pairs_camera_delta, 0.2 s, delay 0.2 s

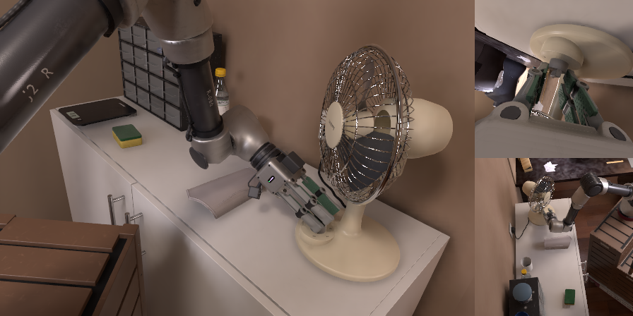R 168 112 683, 69 70 -16, 51 -31 80, 30. Camera 489, 7 -87 -48

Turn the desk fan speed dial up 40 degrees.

position x=-2 y=-1 z=+0 rotation rx=+0.0 ry=-0.3 rz=+0.0 grip=+13
